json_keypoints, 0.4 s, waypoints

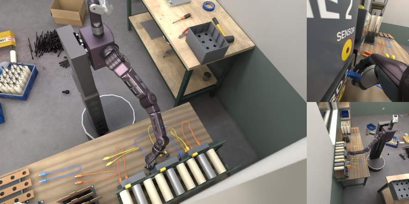R 30 -718 810, -7 -51 -86, -99 14 0, 16, tips 10 26 104, 21 53 106, 4 55 105, -8 36 47, -18 35 43. Base. Camera -216 -938 2232, 30 39 -87, 86 -50 8
{"arm": {"points": [38.8, -657.5, 912.8, 47.6, -720.7, 809.6, 12.1, -715.8, 809.8], "thumb": [10.0, 25.6, 104.0], "index": [20.5, 53.5, 105.7], "middle": [4.3, 54.7, 104.8], "ring": [-8.3, 36.3, 47.1], "little": [-18.5, 35.3, 42.6]}, "base": [0.0, 0.0, 0.000]}

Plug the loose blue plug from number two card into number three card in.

{"arm": {"points": [34.4, -627.3, 952.3, 54.1, -689.1, 849.3, 13.2, -688.1, 849.0], "thumb": [11.5, 22.3, 104.1], "index": [20.5, 55.5, 105.7], "middle": [4.3, 55.2, 104.9], "ring": [-8.2, 34.3, 49.6], "little": [-18.5, 34.3, 45.6]}, "base": [0.0, 0.1, 0.000]}
